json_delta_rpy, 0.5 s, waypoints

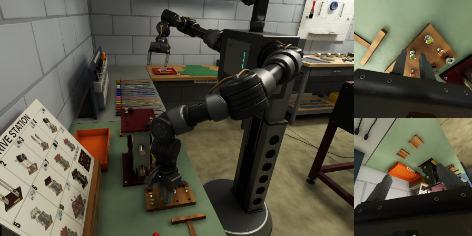R 454 -333 1122, 25 40 -88, -85 53 0, 100. L 544 390 806, 0 0 -100, 48 -88 0, 28. Camera 667 950 1394, -24 -87 -43, -97 24 4

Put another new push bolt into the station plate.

{"right": {"position": {"x": 0.2, "y": 0.1, "z": 0.0}}, "left": {"position": {"x": 0.1, "y": 0.0, "z": 4.7}, "grip": 0.00}}
